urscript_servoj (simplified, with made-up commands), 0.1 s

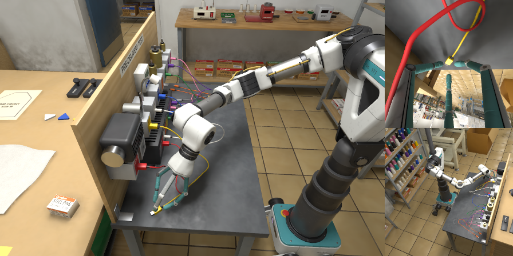R joints 64 7 -67 69 -133 62 107, 686 199 39, 44 36 -82, -64 77 0, 35, tips 0 -24 200, 21 12 200, -21 12 200. Torso joints 353. Base. Camera 561 629 740, 3 -77 -64, -100 -4 1
servoj([1.1150, 0.1150, -1.1616, 1.1971, -2.3221, 1.0905, 1.8607])
rq_move(204)
set_thumb([0.000, -0.024, 0.200])
set_index([0.021, 0.012, 0.200])
set_middle([-0.021, 0.012, 0.200])
set_torso([0.353])
set_base([0.000, 0.000, 0.0000])

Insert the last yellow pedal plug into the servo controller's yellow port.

servoj([1.0893, 0.1119, -1.1682, 1.1608, -2.3120, 1.0428, 1.8066])
rq_move(203)
set_thumb([0.000, -0.024, 0.199])
set_index([0.020, 0.012, 0.200])
